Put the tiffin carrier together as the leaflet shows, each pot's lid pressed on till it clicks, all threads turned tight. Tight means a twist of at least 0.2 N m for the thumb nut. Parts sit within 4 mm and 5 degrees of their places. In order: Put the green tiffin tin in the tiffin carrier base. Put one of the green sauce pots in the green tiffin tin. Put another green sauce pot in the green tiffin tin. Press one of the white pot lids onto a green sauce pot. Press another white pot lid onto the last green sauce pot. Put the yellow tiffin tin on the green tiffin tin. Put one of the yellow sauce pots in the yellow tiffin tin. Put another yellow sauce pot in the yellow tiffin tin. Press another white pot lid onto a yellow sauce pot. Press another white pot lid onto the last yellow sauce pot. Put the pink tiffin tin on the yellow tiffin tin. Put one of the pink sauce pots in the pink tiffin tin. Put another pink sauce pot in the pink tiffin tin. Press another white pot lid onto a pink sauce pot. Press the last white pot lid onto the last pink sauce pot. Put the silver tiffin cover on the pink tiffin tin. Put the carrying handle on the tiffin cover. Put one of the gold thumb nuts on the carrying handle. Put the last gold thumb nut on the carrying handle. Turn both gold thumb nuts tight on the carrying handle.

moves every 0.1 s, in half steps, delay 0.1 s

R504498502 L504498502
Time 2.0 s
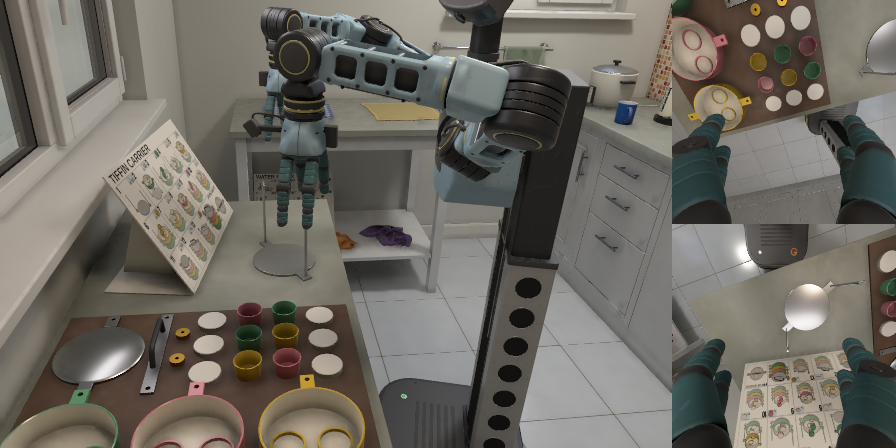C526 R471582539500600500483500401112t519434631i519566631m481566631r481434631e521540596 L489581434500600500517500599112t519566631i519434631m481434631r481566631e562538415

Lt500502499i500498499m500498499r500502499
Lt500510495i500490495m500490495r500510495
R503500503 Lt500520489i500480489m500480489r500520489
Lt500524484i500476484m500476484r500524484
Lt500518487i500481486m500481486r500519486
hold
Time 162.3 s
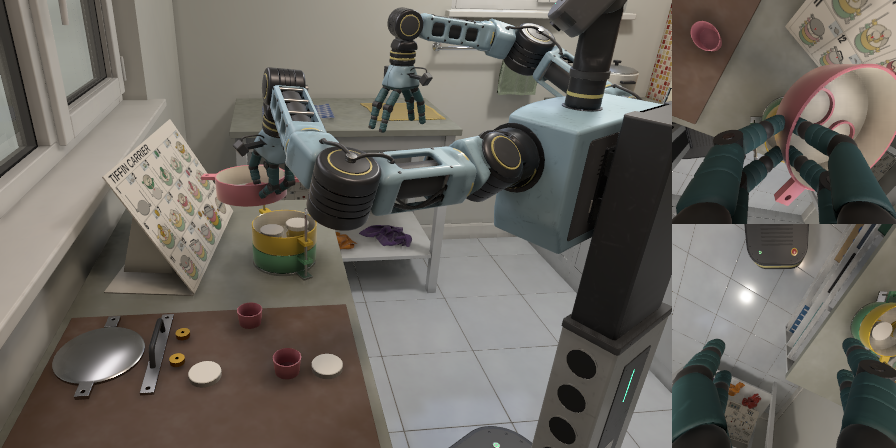C526 R538582560500600500421500438112t519434631i519566631m481566631r481434631e613540568 L468602499485597519442476578000t519508630i519495630m481494630r481506631e503565418

L505498590504548502500
L504496591504548502500
L505496590504548502500
L504496591503548500500e486454580
L505498593501548502500e491452586
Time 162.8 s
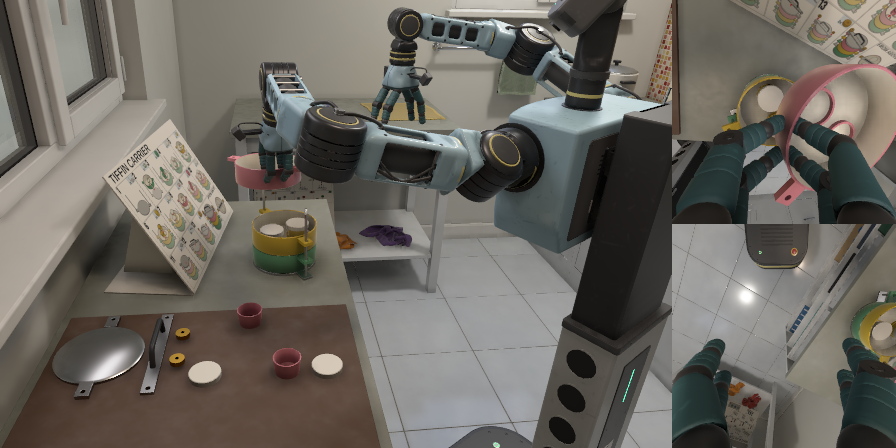C526 R538582560500600500421500438112t519434631i519566631m481566631r481434631e613540568 L468602520495597524476475594000t519508630i519495630m481494630r481506631e499555433

L503498597501548502500e497450596
L504498604503548503500e502454608
L503496612504542502500e507468620
L504494620504534502500
L506496607504522502500
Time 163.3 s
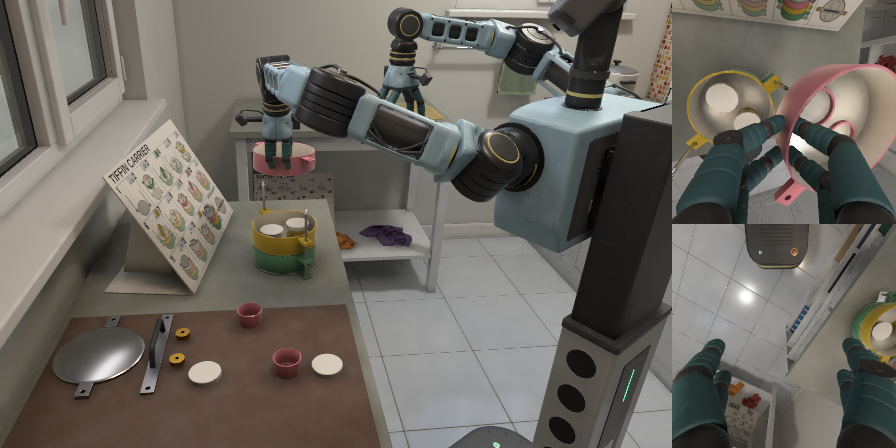C526 R538582560500600500421500438112t519434631i519566631m481566631r481434631e613540568 L469602541502597524504476597000t519508630i519495630m481494630r481506631e499546457

L507496586504514502500
L504496551
L502496521
hold
hold
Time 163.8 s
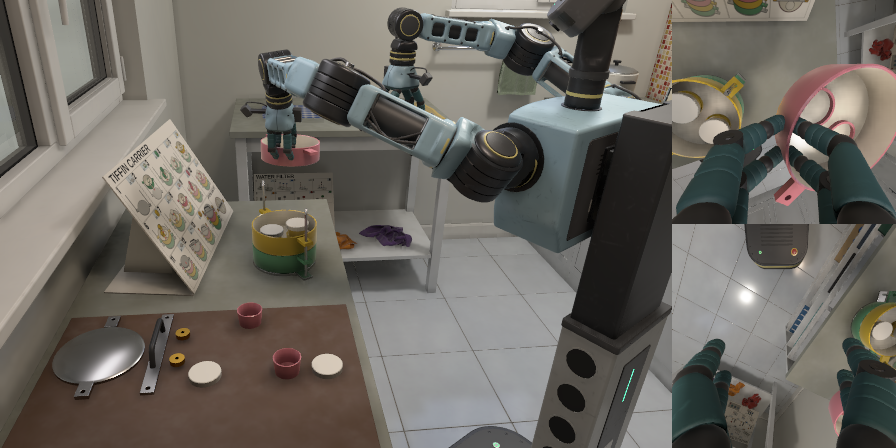C526 R538582560500600500421500438112t519434631i519566631m481566631r481434631e613540568 L469602552503597525510475596000t519508630i519495630m481494630r481506631e501547469

hold
L502496472504500502500
L504496439507502502500
L503496401508502504500i499534475m499532476r499463469
L505496378507504502500e491500377
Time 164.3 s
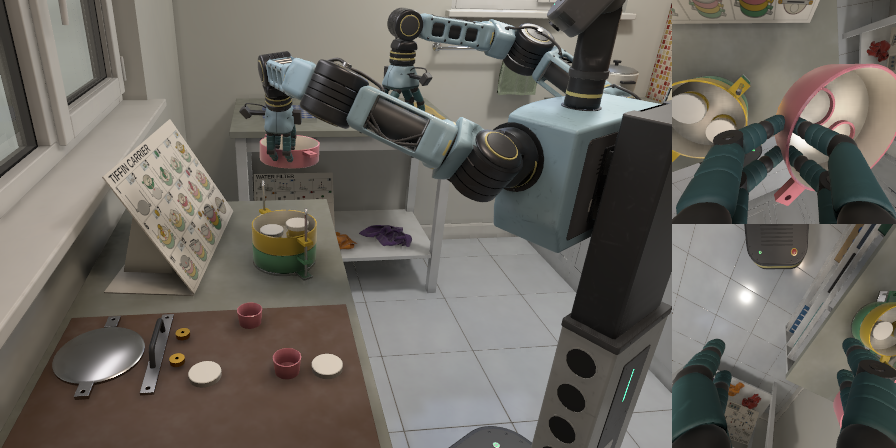C526 R538582560500600500421500438112t519434631i519566631m481566631r481434631e613540568 L469602545502596528511472595000t519508630i519495630m481494630r481506631e500546458

L506496367
L506498364503502500500
L508500363
L506502367
L506520377
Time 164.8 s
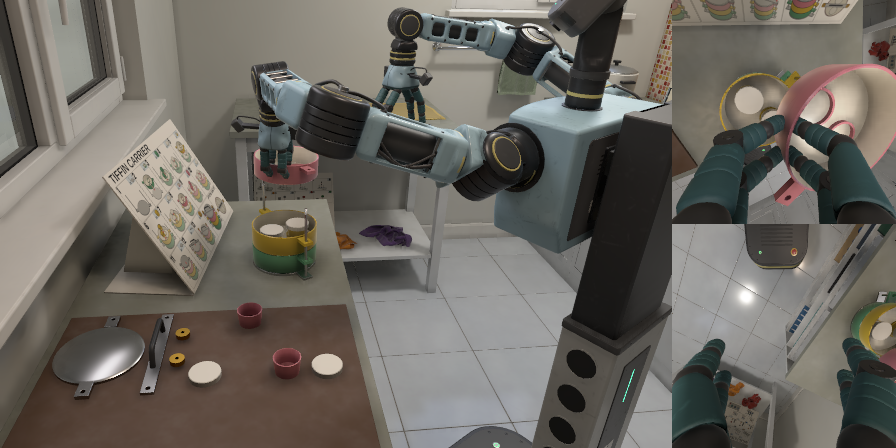C526 R538582560500600500421500438112t519434631i519566631m481566631r481434631e613540568 L469602516501595531513469594000t519508630i519495630m481494630r481506631e501553429

L505542397499502498500
L504558434
L504560468
R504500502 L504544489
hold
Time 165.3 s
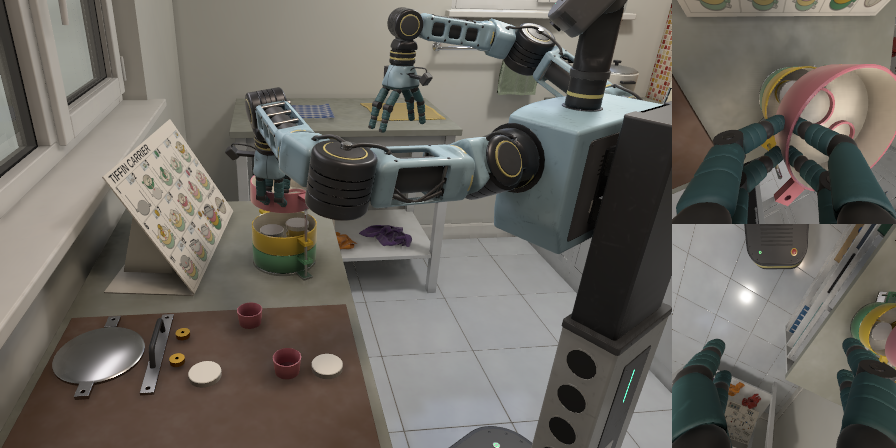C526 R538582560500600500421500438112t519434631i519566631m481566631r481434631e613540568 L469613502502595530513470594000t519508630i519495630m481494630r481506631e503566418

hold
hold
hold
hold
L501500502502500496500
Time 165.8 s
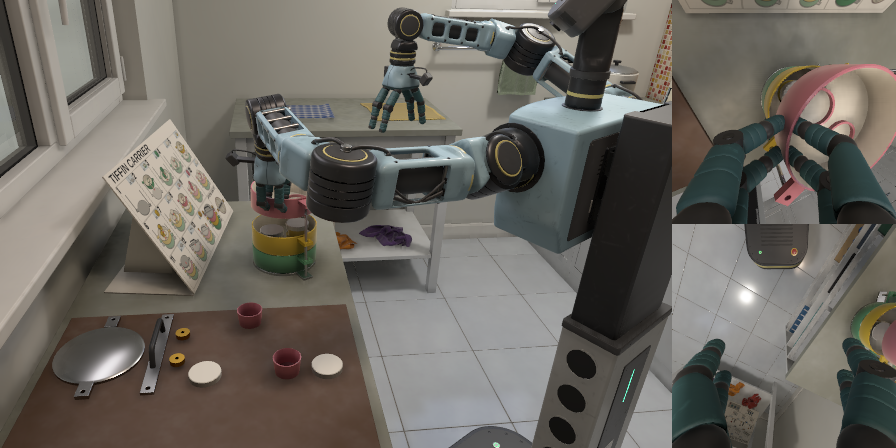C526 R538582560500600500421500438112t519434631i519566631m481566631r481434631e613540568 L469613502502595530513470595000t519508630i519495630m481494630r481506631e504566417

L498504501502502493500
L500508500i499534475m499532477r499462468
L502510499
L503510497
L504512499
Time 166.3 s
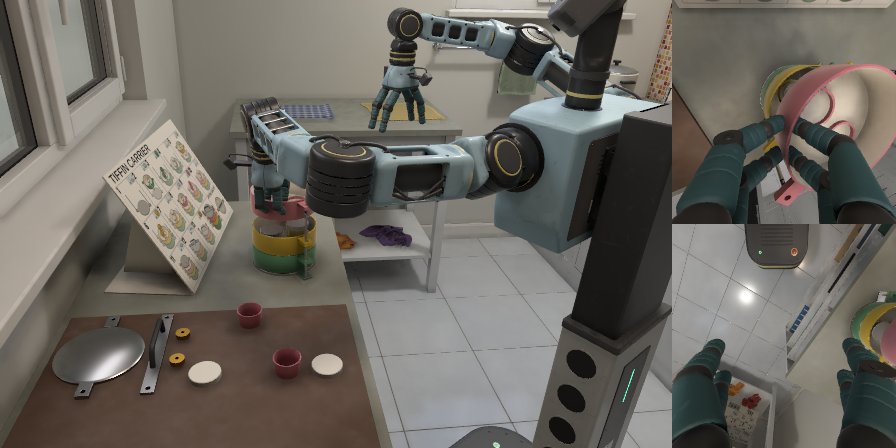C526 R538582560500600500421500438112t519434631i519566631m481566631r481434631e613540568 L469616502505595530513470594000t519508630i519495630m481494630r481506631e503565418

L504512499
L504512499
L504510499
L504510499
L504508499
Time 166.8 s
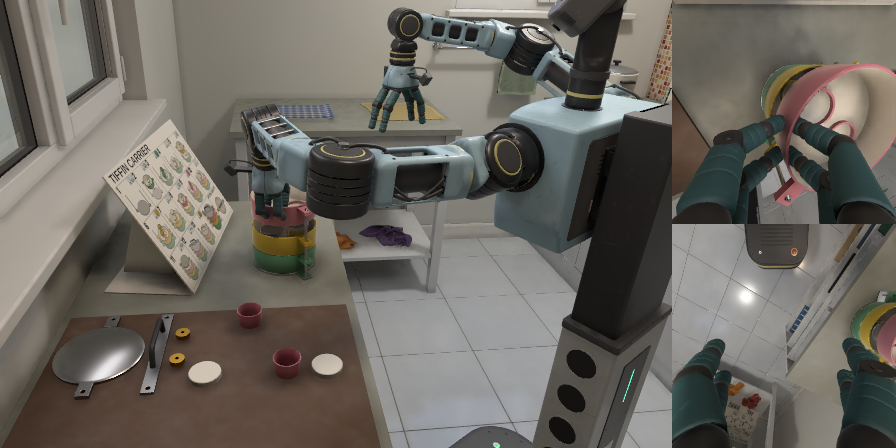C526 R538582560500600500421500438112t519434631i519566631m481566631r481434631e613540568 L469619502505595530513469594000t519508630i519495630m481494630r481506631e503566418

hold
L504496499
hold
hold
hold
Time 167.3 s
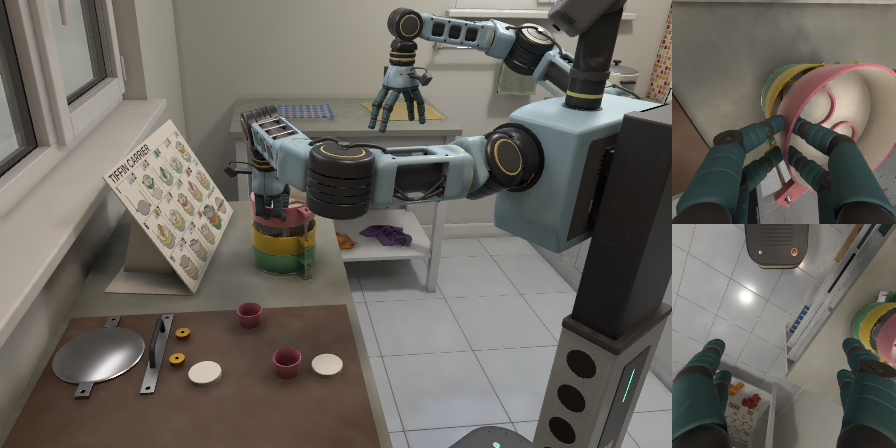C526 R538582560500600500421500438112t519434631i519566631m481566631r481434631e613540568 L469619502505595530513469594000t519508630i519495630m481494630r481506631e503566418

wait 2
L502498499
L500498500500500503500
L502498499
L503498497
hold
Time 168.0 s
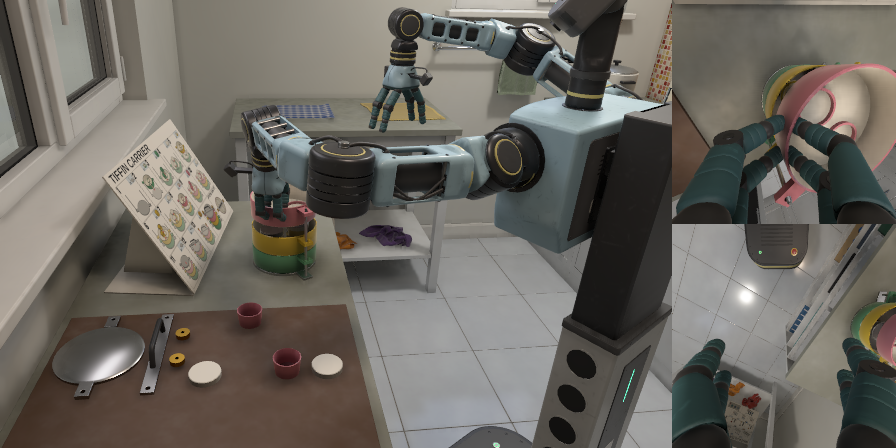C526 R538582560500600500421500438112t519434631i519566631m481566631r481434631e613540568 L469619502505595530513470595000t519508630i519495630m481494630r481506631e503566418

L506500498
hold
L507500499
L506500500i499534475m499531478r499462467
L505500503
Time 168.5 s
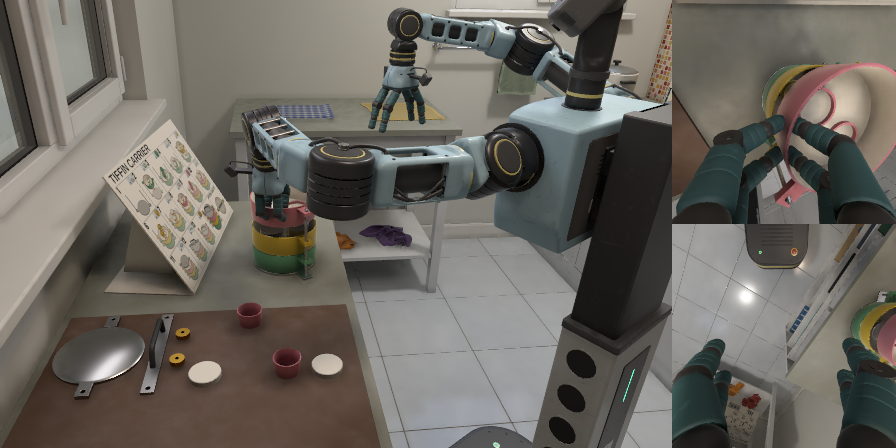C526 R538582560500600500421500438112t519434631i519566631m481566631r481434631e613540568 L469619502505595530513470595000t519508630i519495630m481494630r481506631e503566418

L503500503
hold
L500500500
hold
L502500499
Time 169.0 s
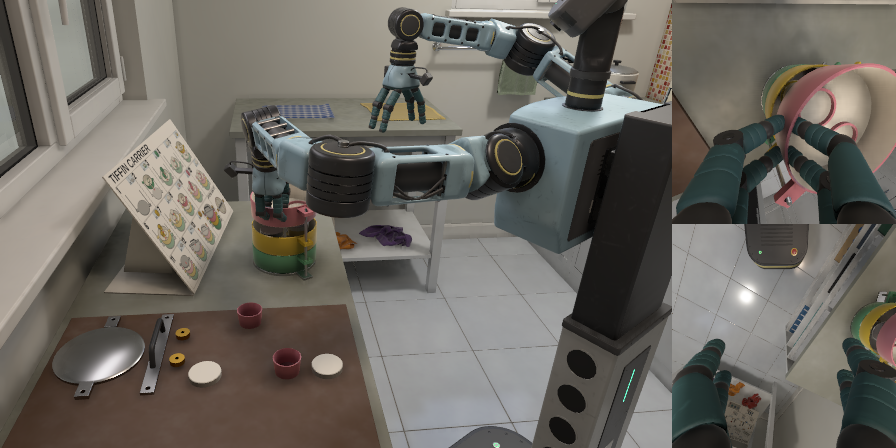C526 R538582560500600500421500438112t519434631i519566631m481566631r481434631e613540568 L469620502505595530513470595000t519508630i519495630m481494630r481506631e503565419

L504496499i499534475m499532478r499462468
hold
L506494498
hold
hold
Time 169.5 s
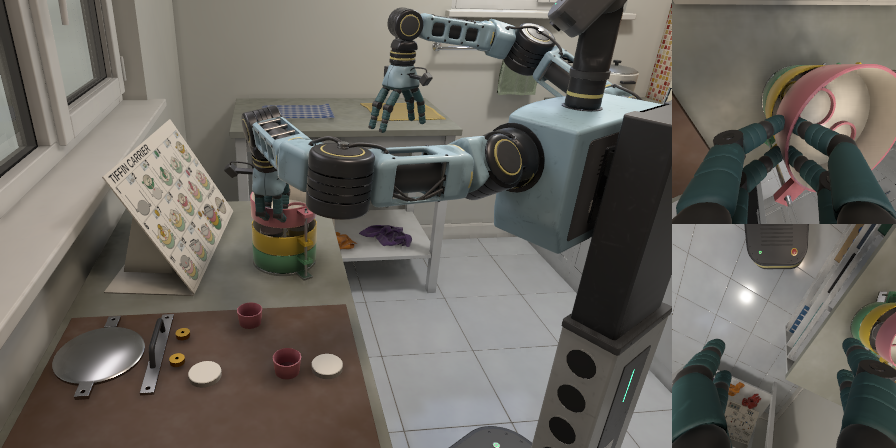C526 R538582560500600500421500438112t519434631i519566631m481566631r481434631e613540568 L469619502504595530513470595000t519508630i519495630m481494630r481506631e503566418

hold
hold
hold
L506498498
hold
hold
hold
Li499534475m499532478r499462467
hold
hold
L506498498
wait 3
L504512499
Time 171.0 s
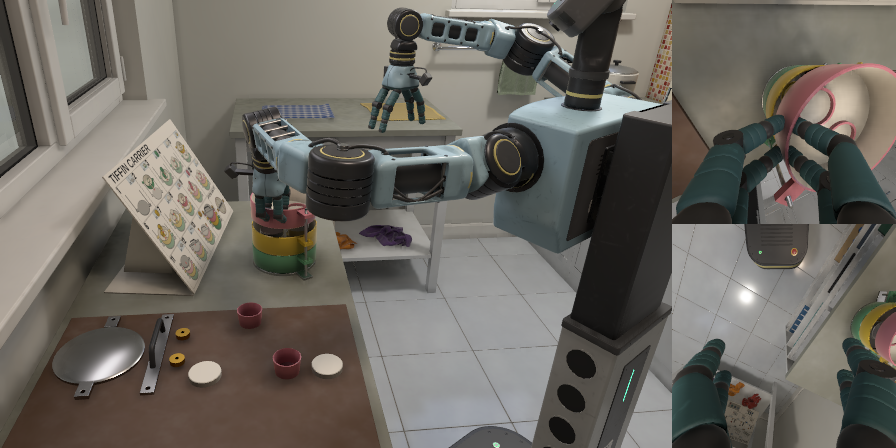C526 R538582560500600500421500438112t519434631i519566631m481566631r481434631e613540568 L469620502504595530513470595000t519508630i519495630m481494630r481506631e503566418

L504524499
L506530498
L505524496
L505514496i499534475m499532478r499462467
L505506496i499534475m499532478r499462467
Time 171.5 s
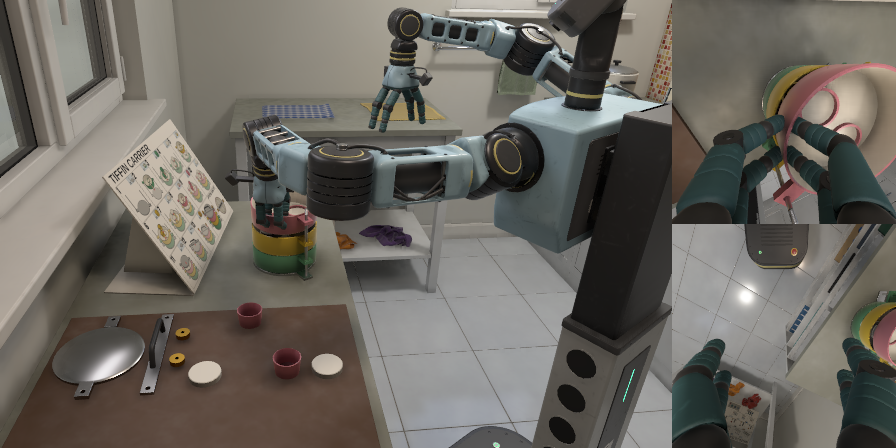C526 R538582560500600500421500438112t519434631i519566631m481566631r481434631e613540568 L469625502504595530513470594000t519507630i519495630m481494630r481506631e503567418

Li499534475m499532478r499462467
Li499534475m499532478r499462467
Lt501477486i499534475m499532478r499462467
L504498499498502501500i499534475m499532478r499462467
L504498502490500501500i499534475m499532478r499462467
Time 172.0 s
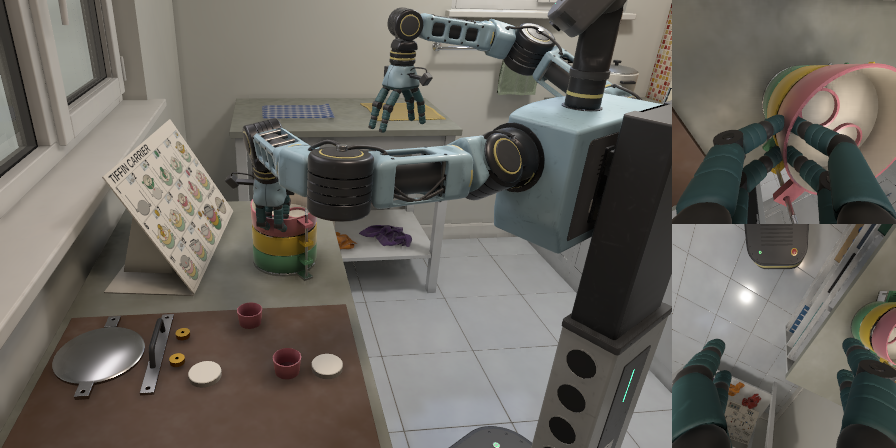C526 R538582560500600500421500438112t519434631i519566631m481566631r481434631e613540568 L469625502504595530513470594000t519507630i519495630m481494630r481506631e503567418

L504500505483500501500t500482490i499527482m499525484r499469477
L504500505484498500500t500494497i500510495m500509496r500488494
Lt500501500i500499500m500499500r500501500
Lt500503500i500497500m500497500r500503500
Lt500505500i500496500m500496500r500505500
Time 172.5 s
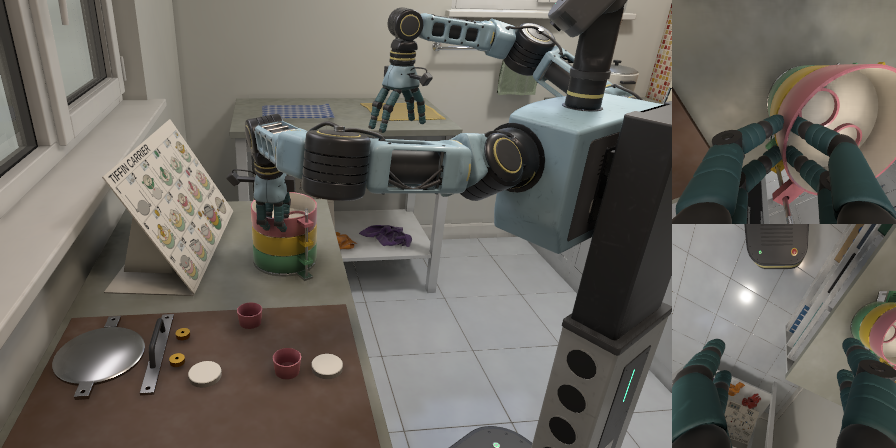C526 R538582560500600500421500438112t519434631i519566631m481566631r481434631e613540568 L469625503504598522512478597001t519510630i519492631m481491631r481508631e501561423

Lt500509500i500490500m500492500r500510500
Lt500506501i500489500m500492500
Li500494500m500495500r500506500
L503492497498500501500t500505500i500493500m500493500r500507500
L503472497494500502500t500514500i500486500m500485500r500515500
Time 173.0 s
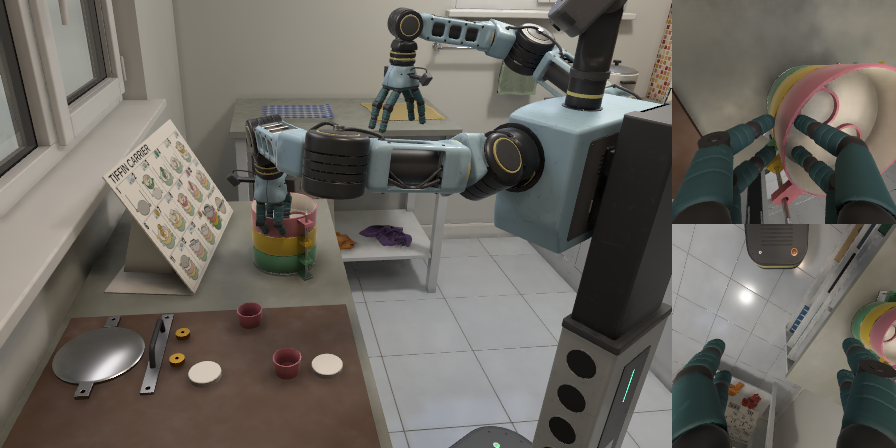C526 R538582560500600500421500438112t519434631i519566631m481566631r481434631e613540568 L469625503504598522512478597019t519517631i519482631m481483631r481517631e501561423

L503446497488500502500
L503416495484500503500t500509500m500491500
L501400483481498503500
L496420451481484503500
L489460415480468501500
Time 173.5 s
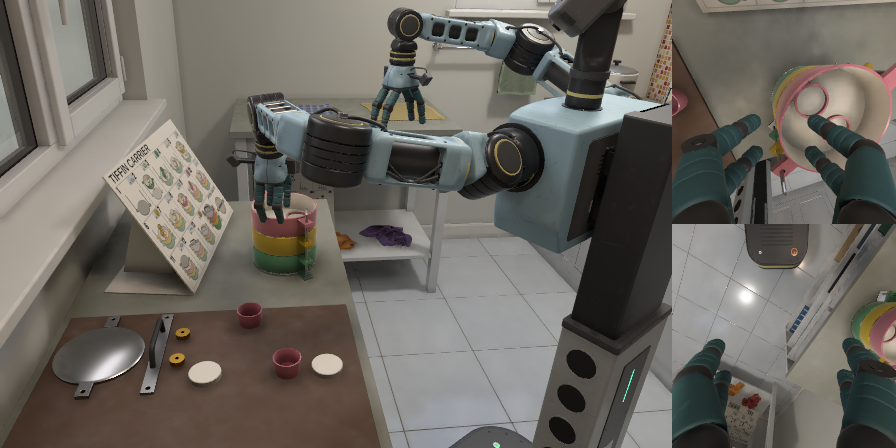C526 R538582560500600500421500438112t519434631i519566631m481566631r481434631e613540568 L469612501502599513512487598046t519531631i519469631m481469631r481531631e502555424

L487510391482452500500
L485544382482444497500
L486564384487440497500
L486572387492438499500e537628451
L488576390494438500500e546626459
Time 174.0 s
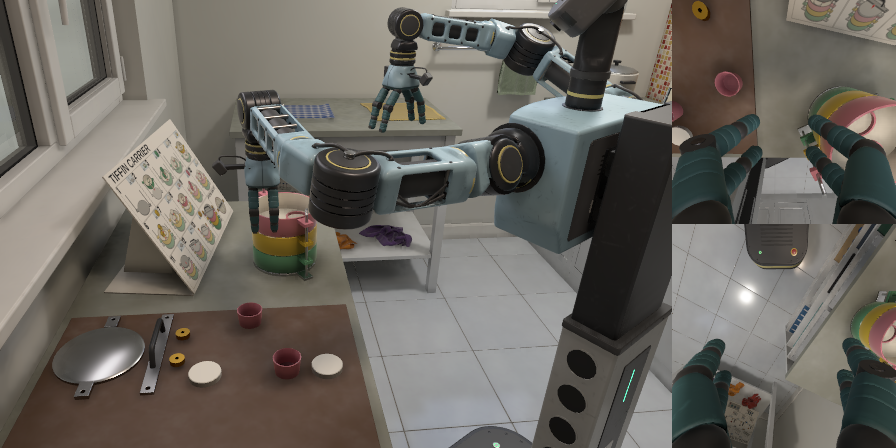C526 R538582559500600500421500438112t519434631i519566631m481566631r481434631e613540568 L465616478500600502476498597047t519531631i519469631m481469631r481532631e507577413

L488580390494440500500e553604463
L490586401497452500500
L490592417497466500500
L494586443
L497572466
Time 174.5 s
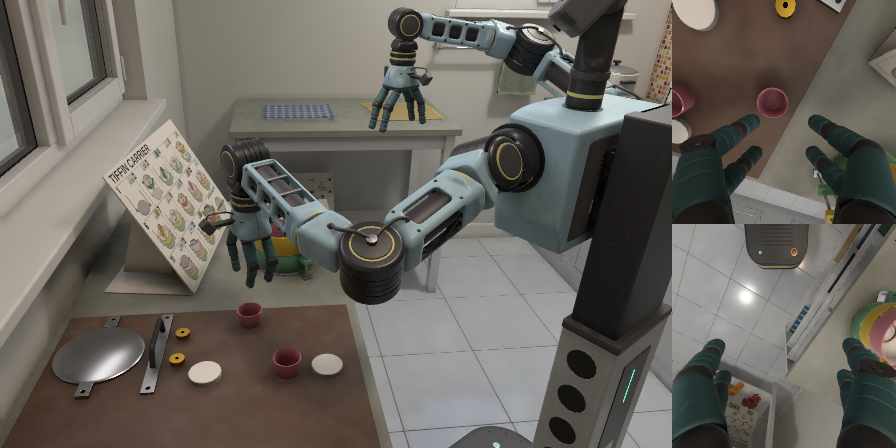C526 R538582560500600500421500438112t519434631i519566631m481566631r481434631e613540568 L462634458500600501443499582047t519531631i519469631m481469631r481532631e517595406

L503544485
L503520495498498501500
L503504497
hold
hold
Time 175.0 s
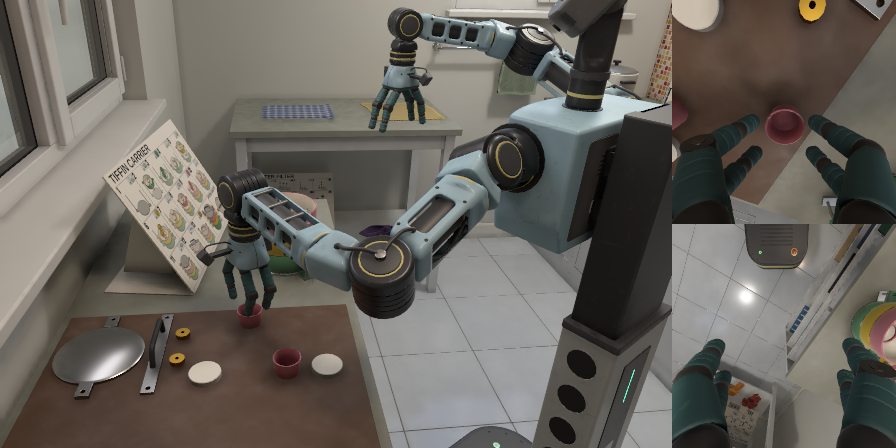C526 R538582560500600500421500438112t519434631i519566631m481566631r481434631e613540568 L461641455500600500442500581047t519531631i519469631m481469631r481532631e519597405

hold
hold
L503498500
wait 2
L501514502
L501528504
L503534503
L503528500
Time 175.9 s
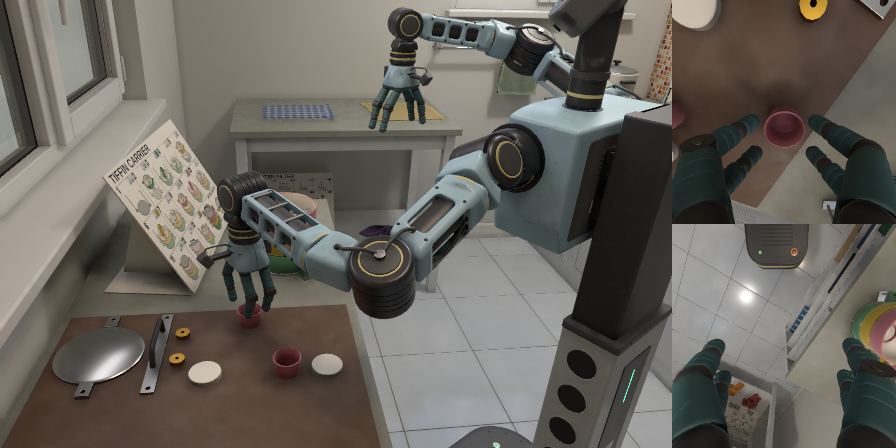C526 R538582560500600500421500438112t519434631i519566631m481566631r481434631e613540568 L461644455500600500442500581047t519531631i519469631m481469631r481532631e519597406

L503516500
hold
L503500500
Lt500495500i500505500m500504500r500495500
hold
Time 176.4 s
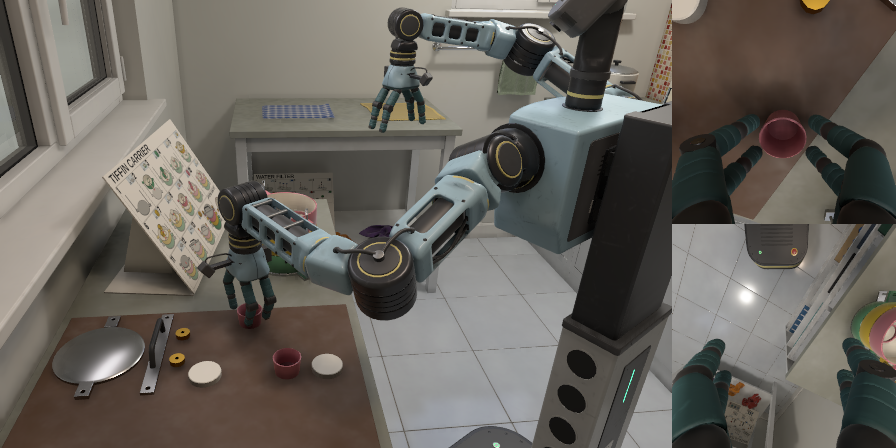C526 R538582560500600500421500438112t519434631i519566631m481566631r481434631e613540568 L461647456500600500442500581045t519530631i519469631m481470631r481531631e519598406

Lt500495500i500505500m500505500r500495500
Lt500495500i500505500m500504500r500495500
Lt500495500i500505500m500504500r500495500
Li500504500m500504500r500496500
Lt500493498i500511497m500511497r500489497
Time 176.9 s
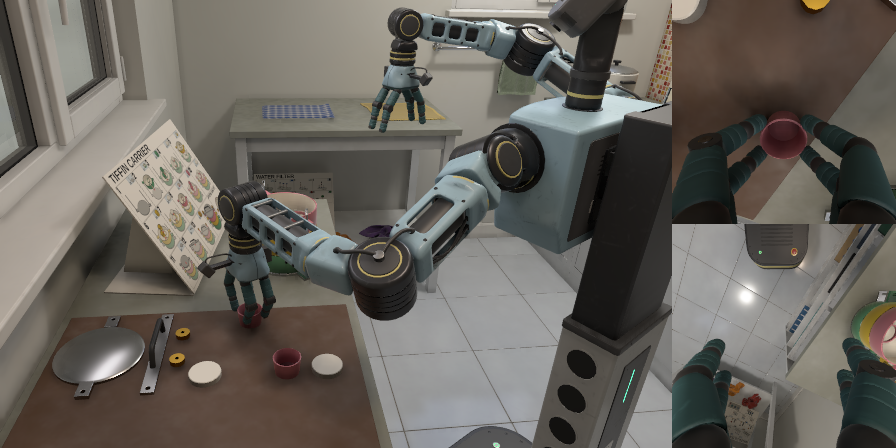C526 R538582560500600500421500438112t519434631i519566631m481566631r481434631e613540568 L461647456500600500442500581028t519522631i519478631m481477630r481522631e519598406

Lt500486495i500522492m500522492r500478492
Lt500485494i500524490m500524491r500476490
Lt500488496i500519493m500519494r500481493
Lt500491497i500515495m500516495r500484494
Lt499492498i500514496m500514496r500486496
Lt499493498i500513496m500513496r500487496
Lt499494498i500512496
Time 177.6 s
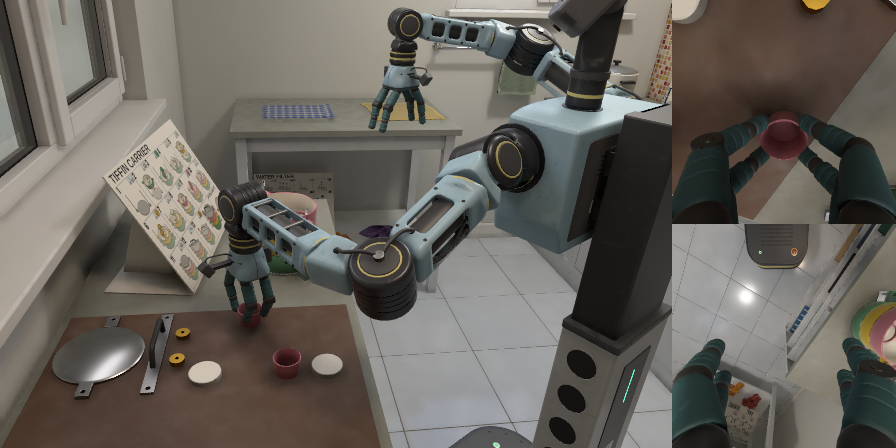C526 R538582560500600500421500438112t519434631i519566631m481566631r481434631e613540568 L461647456500600500442500581026t519521630i519479630m481478630r481522630e519598406

L503494500i500511496m500512496r500488496
L503474500i500511497m500511497r500489497
L504448502
L507418515i500512496m500512496r500487496
L510398533
L512394558
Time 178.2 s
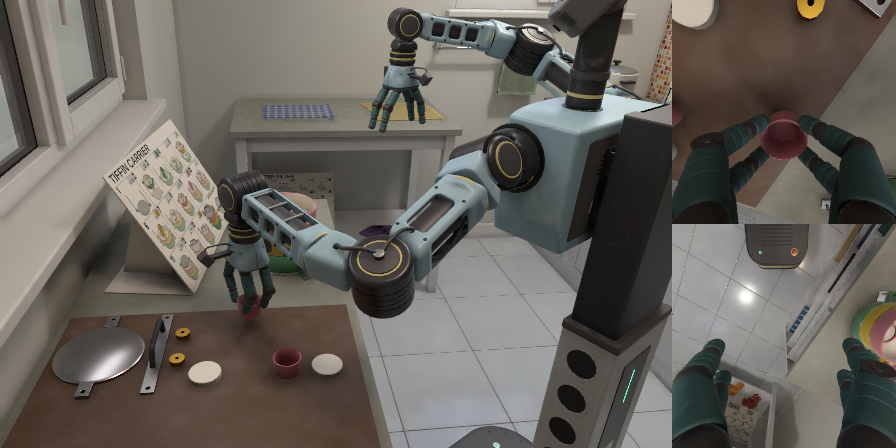C526 R538582560500600500421500438112t519434631i519566631m481566631r481434631e613540568 L461638457500600501442500581026t519521630i519478630m481478630r481522631e517595406

L514398579
L519406594t500493498m500513496
L520412601500500500500
L521416603
L521418605
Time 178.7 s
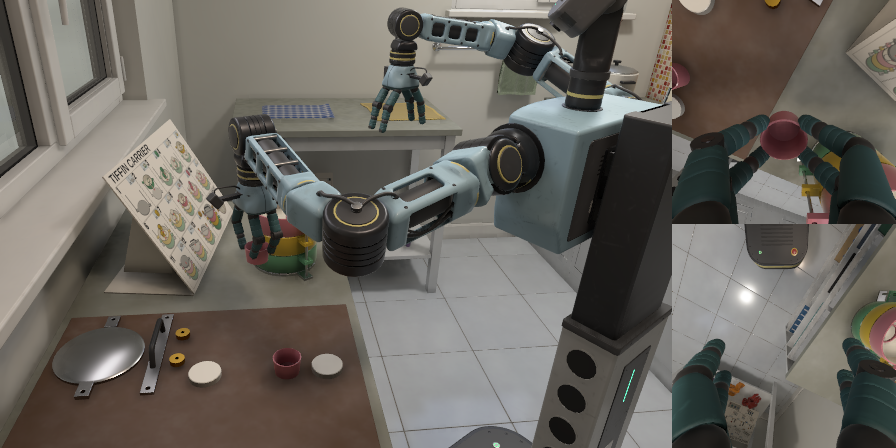C526 R538582560500600500421500438112t519434631i519566631m481566631r481434631e613540568 L464618475500600499442500581026t519521630i519479630m481478630r481522631e506574414

L522424610e477346575
L521434615e482370591
L523454624
L524476628
L524502628
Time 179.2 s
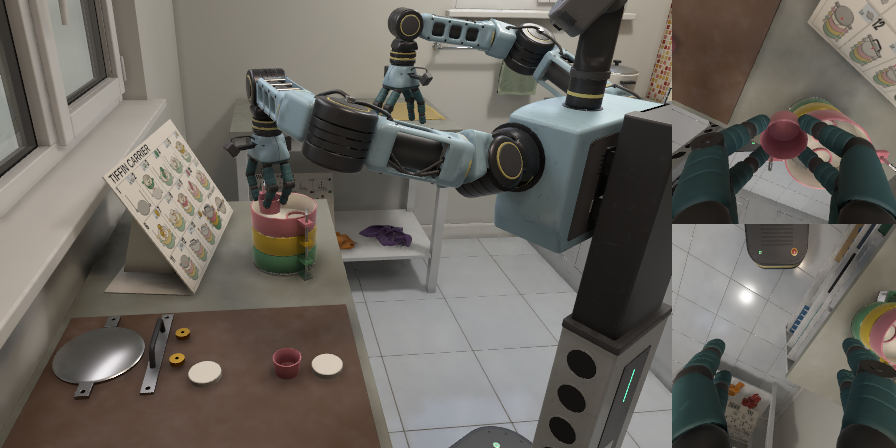C526 R538582560500600500421500438112t519434631i519566631m481566631r481434631e613540568 L468604499500600499442501581026t519521630i519479630m481478630r481522631e502546433

L522522620
L518538590
L512544555
L508534525
hold
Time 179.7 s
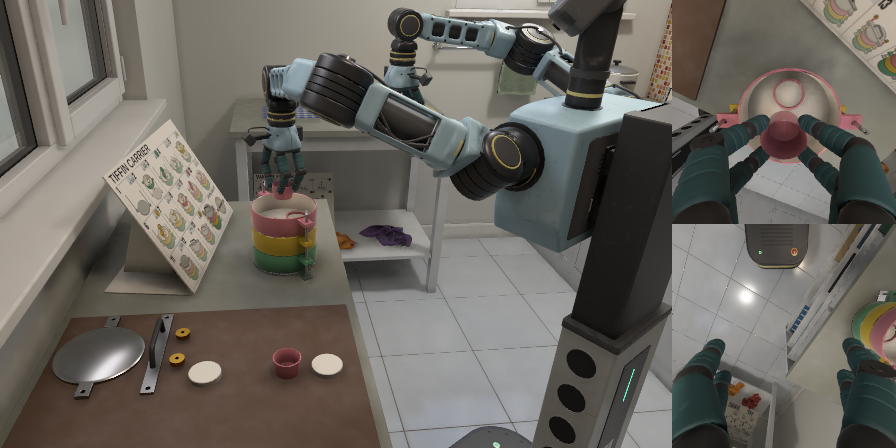C526 R538582560500600500421500438112t519434631i519566631m481566631r481434631e613540568 L472610519500600499442501581026t519521630i519479630m481478630r481522631e501542449

hold
L503500500
hold
L499500498
L484502487
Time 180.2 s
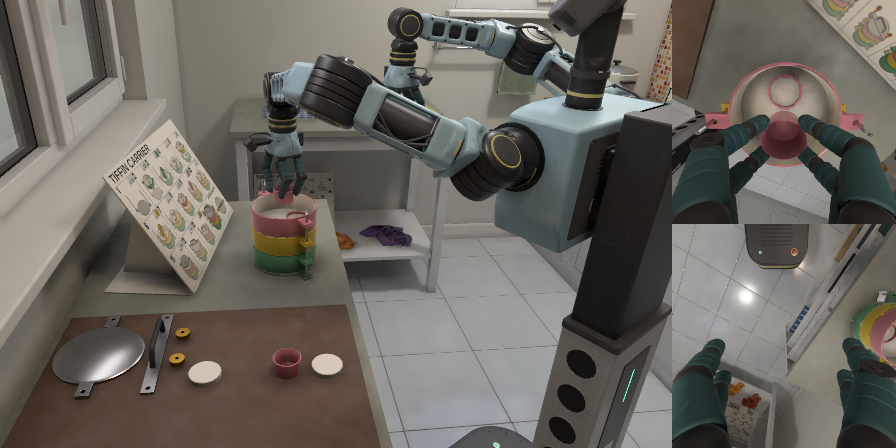C526 R538582560500600500421500438112t519434631i519566631m481566631r481434631e613540568 L472611520500600500442500581026t519521630i519479630m481478630r481522631e501542450

L469508476
L464526473
L471544478
L483556486e488530502
L495554494e491526505
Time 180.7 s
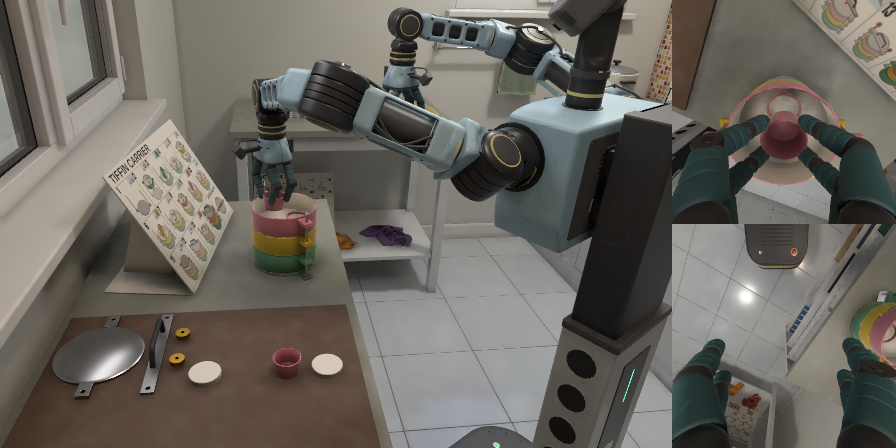C526 R538582559500600500421500438112t519434631i519566631m481566631r481434631e613540568 L466616516500600500442500581026t519521630i519479630m481478630r481522631e499546449

L500542497
L504528499
L504514499
hold
hold
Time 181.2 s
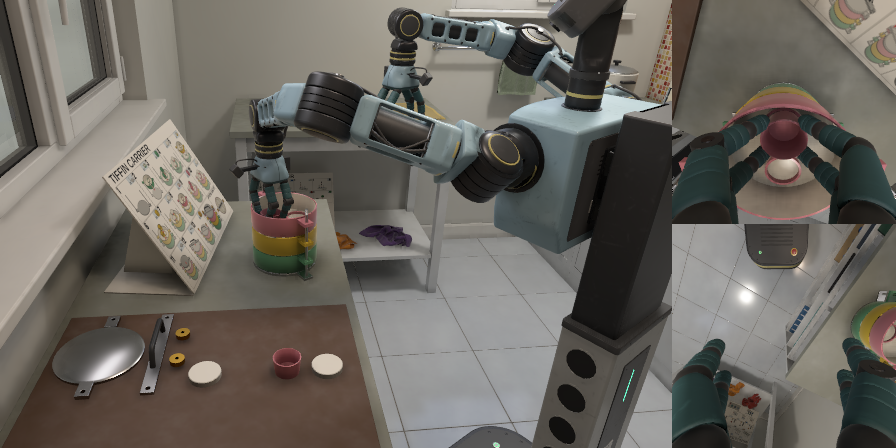C526 R538582560500600500421500438112t519434631i519566631m481566631r481434631e613540568 L465624515500600500442500581026t519521630i519479630m481478630r481522631e498548449

Lt499495499i501509497m501510497r501490497
Lt500498500i500503499m500503499r500496499
Lt500501500i500499500m500499500r500501500
Lt500503500i500497500m500497500r500503500
Lt500505500i500495500m500495500r500505500
Li500496500m500496500
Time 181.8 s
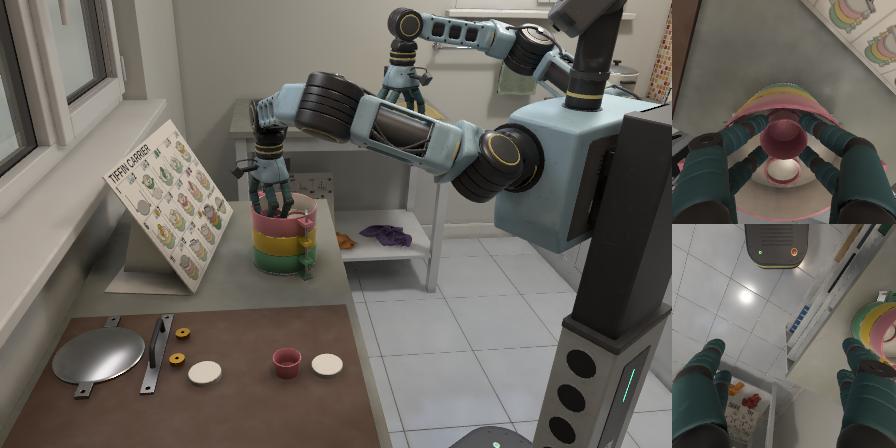C526 R538582560500600500421500438112t519434631i519566631m481566631r481434631e613540568 L465624515500600500442500581031t519523630i519476630m481475630r481524631e498548449

Lm500498500
Lt500502500
L502494499t500504500i500497500m500497500r500503500
L503474497t500506500i500496500r500503500
L505446496t499506500r500503500
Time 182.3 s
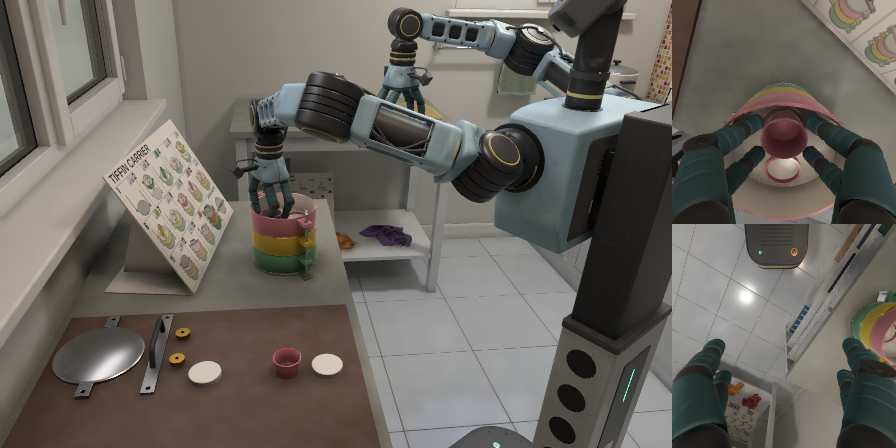C526 R538582560500600500421500438112t519434631i519566631m481566631r481434631e613540568 L465622515500600500442500581044t519531630i519470630m481471630r481530631e499548449

L507418481t499504501i500498501m500498501
L512402458t500500501
L517418421
L522448390e514530389
L525484369
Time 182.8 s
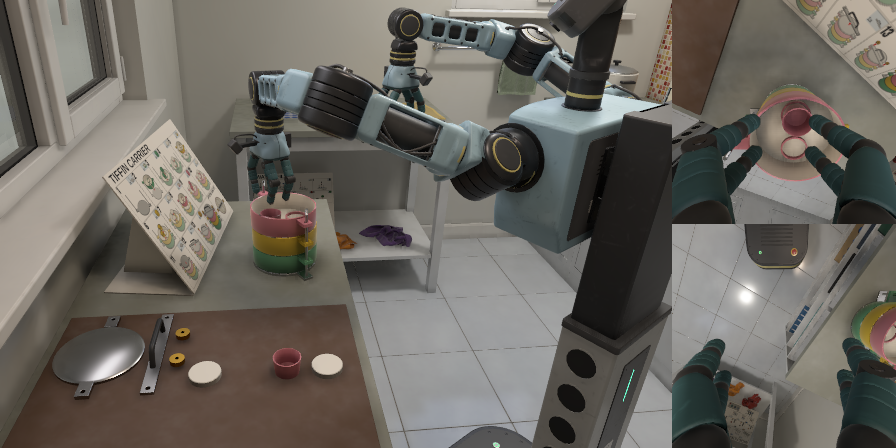C526 R538582560500600500421500438112t519434631i519566631m481566631r481434631e613540568 L467607504499600501442499581047t519532631i519469631m481469631r481531631e501546435

L528506362
L530524365
L532536371e534704419
L532544376e552698441
L531548372e570648446
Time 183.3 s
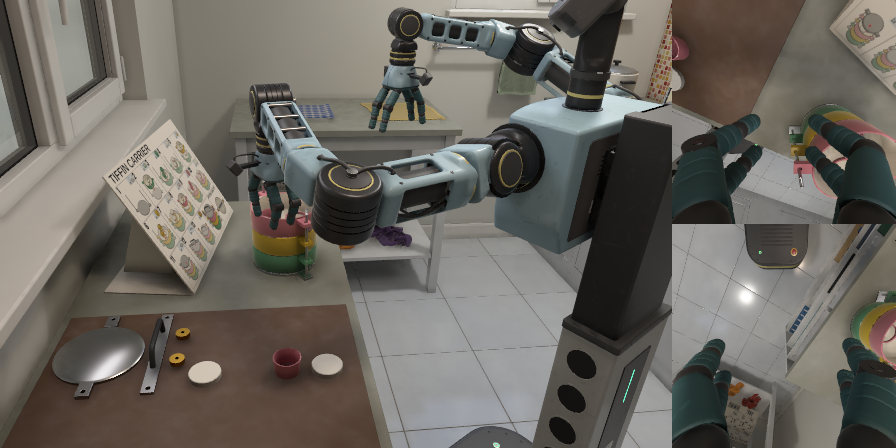C526 R538582559500600500421500438112t519434631i519566631m481566631r481434631e613540568 L472611476500600502442498581046t519531631i519469631m481469631r481531631e508582412

L529550366e585592436
L529548363e594556431
L528546362e600534432
L527546365e602524438
L526548366e602524448
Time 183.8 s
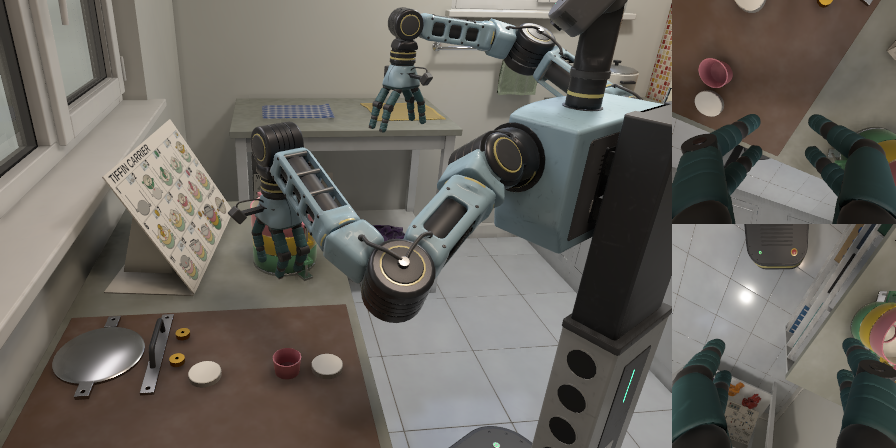C526 R538582560500600500421500438112t519434631i519566631m481566631r481434631e613540568 L477622448500600502442498581046t519531631i519469631m481469631r481531631e528597398

L527552370
L525562380
L523572394
L518574425
L511566454
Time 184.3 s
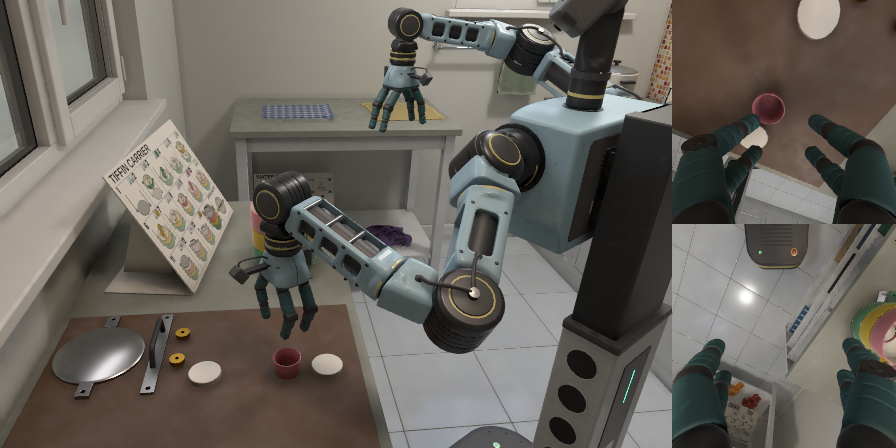C526 R538582560500600500421500438112t519434631i519566631m481566631r481434631e613540568 L482637423500600501442499581046t519531631i519469631m481469631r481531631e548603392

L507544481
hold
hold
hold
L502498499
L502500499
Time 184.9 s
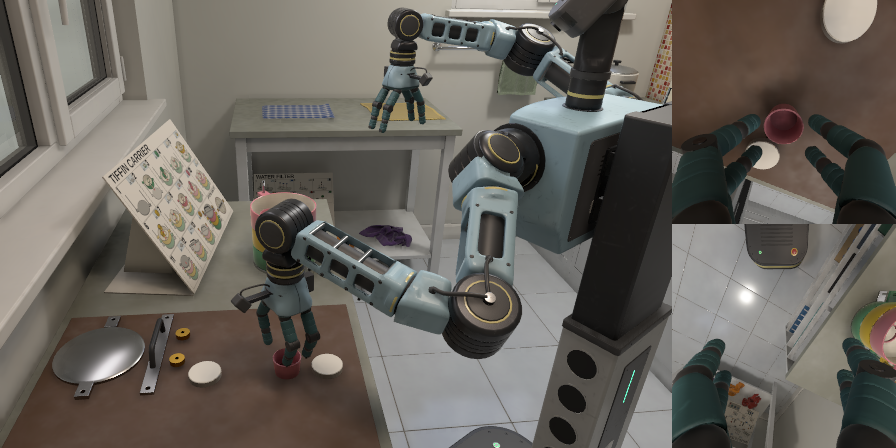C526 R538582560500600500421500438112t519434631i519566631m481566631r481434631e613540568 L482641422500600500442500581046t519531631i519469631m481469631r481531631e551603392

L500514500
L501528502
L503534500
L503530500
L503518500
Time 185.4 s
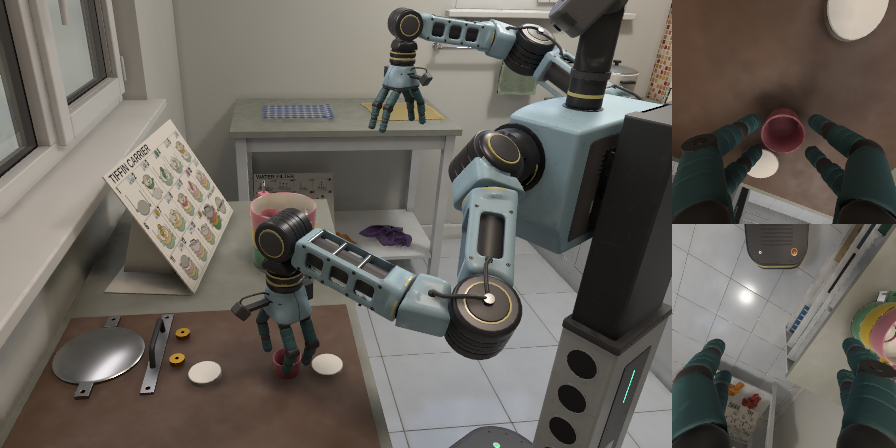C526 R538582560500600500421500438112t519434631i519566631m481566631r481434631e613540568 L482646422500600500442500581046t519531631i519469631m481469631r481531631e551604392

hold
hold
Lt500495500i500505500m500505500r500496501
hold
Lt500495500i500505500m500506500r500495500
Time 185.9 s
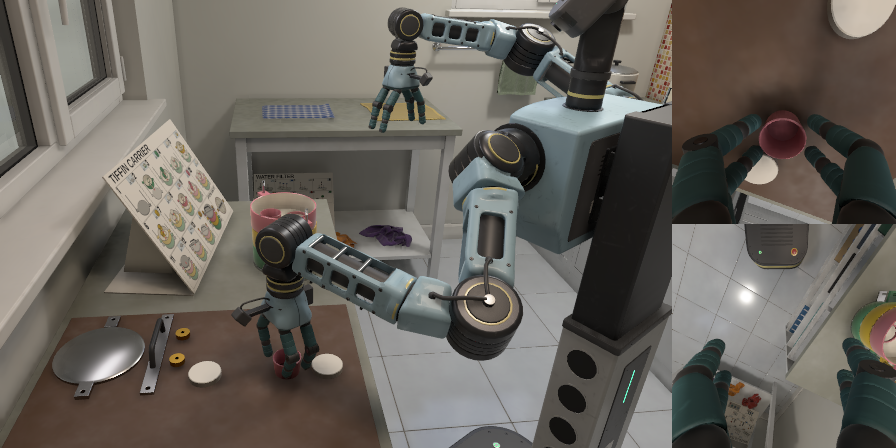C526 R538582560500600500421500438112t519434631i519566631m481566631r481434631e613540568 L482648422500600500442500581040t519528631i519472631m481472631r481528631e552604392

Lt500495500i500506500m500506500r500494500
Lt500498499i500502499m500502499r500498499
Lt500493498i500511497m500511497r500489497
Lt500487496i500519494m500519494r500481494
Lt500484495i500525491m500525491r500475491
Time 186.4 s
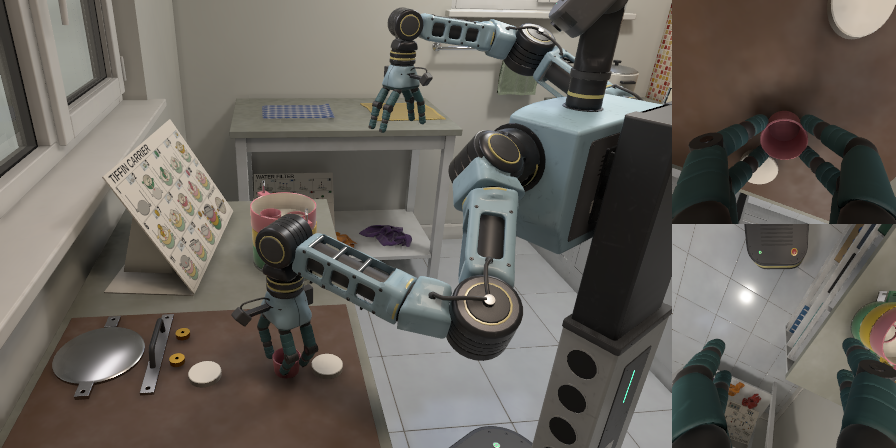C526 R538582560500600500421500438112t519434631i519566631m481566631r481434631e613540568 L482648422500600500442500581026t519521630i519479630m481479630r481521630e552604392

Li500522492m500522492r500478492
Lt499489496i500519493m500518493r500481493
Lt499491497i500516494m500515494r500484494
Lt499492498i500514496m500514496r500486496
Li500513496m500513496r500487496
Lt500493498m500512496
L503494497i500512496m500512496r500488496
L503472497i500511496m500511496
